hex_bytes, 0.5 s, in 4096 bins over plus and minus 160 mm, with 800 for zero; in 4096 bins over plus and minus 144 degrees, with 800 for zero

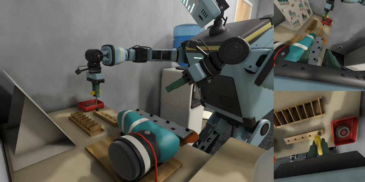R -220 240 834, 0 100 1, -67 -1 74, 15. L 130 124 542, -65 59 49, 60 -1 80, 50. Base. Camera 357, 0 25 97, 100 -1 0

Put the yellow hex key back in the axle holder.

7F380088C800800800FFC8008008008008008008BB800800800
